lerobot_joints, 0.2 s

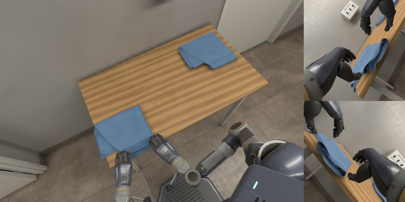R joints 39 33 -131 109 -55 -83 79, 386 19 884, 69 0 -73, 68 33 65, 51, tips 15 17 124, 21 82 125, 4 84 125, -12 84 122, -28 86 109. L joints 66 -32 -20 118 66 -73 -107, 399 185 883, 67 -9 -74, -59 54 -60, 52, tips 15 -15 124, 21 -82 126, 4 -84 125, -12 -85 122, -28 -87 109. Torso joints 588. Base. Camera 182 91 1794, 42 -18 -89, -51 -86 -7
{"right_j1.pos": 38.5, "right_j2.pos": 33.1, "right_j3.pos": -130.8, "right_j4.pos": 109.3, "right_j5.pos": -55.0, "right_j6.pos": -83.5, "right_j7.pos": 79.0, "right_grip.pos": 53, "right_thumb_x.pos": 15.3, "right_thumb_y.pos": 17.4, "right_thumb_z.pos": 124.2, "right_index_x.pos": 20.8, "right_index_y.pos": 81.9, "right_index_z.pos": 125.5, "right_middle_x.pos": 3.9, "right_middle_y.pos": 83.9, "right_middle_z.pos": 125.0, "right_ring_x.pos": -12.3, "right_ring_y.pos": 84.4, "right_ring_z.pos": 121.7, "right_little_x.pos": -27.8, "right_little_y.pos": 86.2, "right_little_z.pos": 109.1, "left_j1.pos": 66.4, "left_j2.pos": -32.4, "left_j3.pos": -20.4, "left_j4.pos": 118.2, "left_j5.pos": 66.5, "left_j6.pos": -72.6, "left_j7.pos": -106.8, "left_grip.pos": 55, "left_thumb_x.pos": 15.2, "left_thumb_y.pos": -15.5, "left_thumb_z.pos": 124.3, "left_index_x.pos": 20.7, "left_index_y.pos": -81.8, "left_index_z.pos": 125.6, "left_middle_x.pos": 4.0, "left_middle_y.pos": -83.9, "left_middle_z.pos": 125.3, "left_ring_x.pos": -12.4, "left_ring_y.pos": -85.0, "left_ring_z.pos": 122.0, "left_little_x.pos": -27.6, "left_little_y.pos": -87.3, "left_little_z.pos": 109.1, "t1.pos": 588.1, "forward.pos": 0.0, "left.pos": 0.0, "turn_left.pos": 0.0}

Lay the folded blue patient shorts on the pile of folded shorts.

{"right_j1.pos": 38.6, "right_j2.pos": 32.8, "right_j3.pos": -123.1, "right_j4.pos": 111.7, "right_j5.pos": -47.0, "right_j6.pos": -79.7, "right_j7.pos": 73.4, "right_grip.pos": 60, "right_thumb_x.pos": 14.9, "right_thumb_y.pos": 10.1, "right_thumb_z.pos": 124.6, "right_index_x.pos": 20.9, "right_index_y.pos": 83.0, "right_index_z.pos": 125.7, "right_middle_x.pos": 3.9, "right_middle_y.pos": 83.4, "right_middle_z.pos": 124.9, "right_ring_x.pos": -12.3, "right_ring_y.pos": 84.2, "right_ring_z.pos": 121.7, "right_little_x.pos": -27.8, "right_little_y.pos": 86.3, "right_little_z.pos": 109.1, "left_j1.pos": 66.2, "left_j2.pos": -28.2, "left_j3.pos": -26.8, "left_j4.pos": 120.4, "left_j5.pos": 57.5, "left_j6.pos": -69.1, "left_j7.pos": -94.1, "left_grip.pos": 61, "left_thumb_x.pos": 14.9, "left_thumb_y.pos": -9.8, "left_thumb_z.pos": 124.5, "left_index_x.pos": 20.7, "left_index_y.pos": -84.3, "left_index_z.pos": 125.6, "left_middle_x.pos": 4.1, "left_middle_y.pos": -83.4, "left_middle_z.pos": 125.4, "left_ring_x.pos": -12.5, "left_ring_y.pos": -85.1, "left_ring_z.pos": 122.0, "left_little_x.pos": -28.0, "left_little_y.pos": -85.7, "left_little_z.pos": 109.1, "t1.pos": 588.1, "forward.pos": 0.0, "left.pos": 0.0, "turn_left.pos": 0.0}
